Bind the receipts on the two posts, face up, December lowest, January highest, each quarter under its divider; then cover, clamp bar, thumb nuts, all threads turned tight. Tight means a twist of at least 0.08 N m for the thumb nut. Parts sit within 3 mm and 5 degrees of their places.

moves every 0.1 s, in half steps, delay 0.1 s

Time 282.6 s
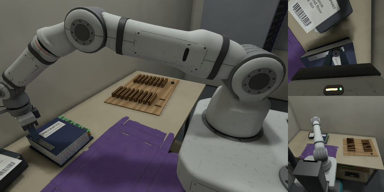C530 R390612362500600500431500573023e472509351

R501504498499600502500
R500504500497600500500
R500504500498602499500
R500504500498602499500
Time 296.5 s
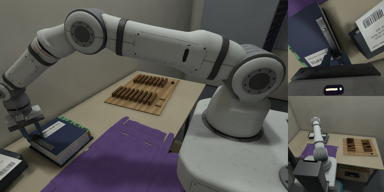C530 R391613361500600500433500426032e472510351

R500498500500466500500
hold
R500500500500500500488
hold
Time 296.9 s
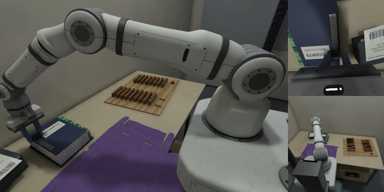C530 R390613361500600500453500412032e472509351

hold
hold
R500498500500504500500
R500498500500538500495
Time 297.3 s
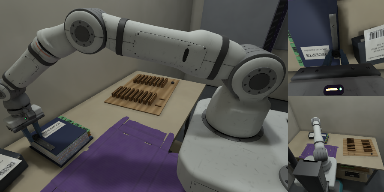C530 R390613361500600500453500412025e472510351

R500498500500580500500
R500498500499606502500
R500498500499612502500
R500498500499612502500
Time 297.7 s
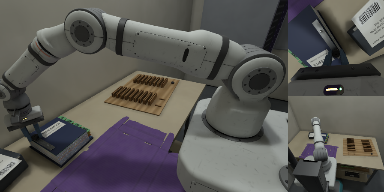C530 R390613361500600500413500451024e472509351

R500498500498612499500
R501498498497612500500
R501498498499612502500
R501498498500612500500
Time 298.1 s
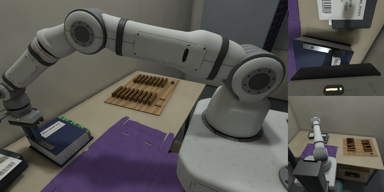C530 R390613361500600500404500529024e472510351

R503498500498614499500
R503498500499614502500
R503498500499612502500
R503498500498612499500
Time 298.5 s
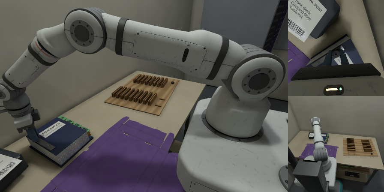C530 R390613361499600500455499589024e472509351

R503498500498612499500
R501498498498614499500
R501498498499614502500
R501498498499612502500
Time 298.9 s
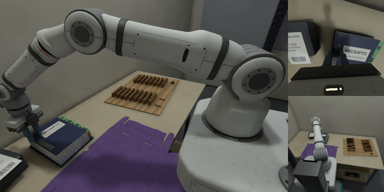C530 R390613362500600500534500594024e472510351

R501498498497612500500
R501498498497612500500
R500500500499614502500
R500500500499614502500
